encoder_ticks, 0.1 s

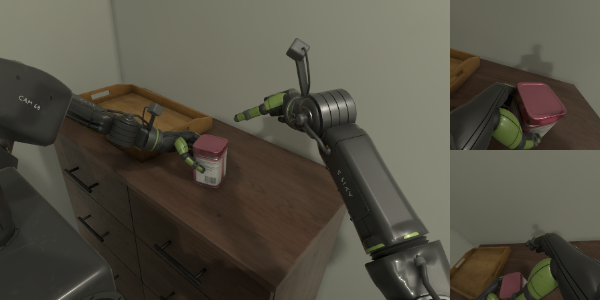R joints 97 46 -65 101 -86 52 -99, 511 -36 1069, -6 88 -48, 100 5 -3, 96, tips 16 -13 123, 21 105 124, 4 106 125, -12 107 122, -28 103 103. L joints -59 125 55 127 31 -36 148, 501 95 878, 26 -77 -58, -95 -31 -1, 67, tips 18 -9 125, 20 -92 126, 3 -92 125, -13 -91 122, -27 -86 109. Torso joints 215. Camera 4 -365 1338, 66 53 -53, 65 -76 5
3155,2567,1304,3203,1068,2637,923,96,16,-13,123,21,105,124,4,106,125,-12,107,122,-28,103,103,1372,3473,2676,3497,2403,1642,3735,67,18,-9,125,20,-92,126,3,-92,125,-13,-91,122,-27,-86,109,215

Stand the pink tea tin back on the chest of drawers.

3155,2567,1304,3203,1068,2637,923,96,16,-13,123,21,105,124,4,106,126,-12,107,122,-28,104,102,1372,3473,2676,3497,2404,1642,3735,53,18,-42,119,20,-78,127,4,-79,124,-12,-89,122,-27,-88,108,215
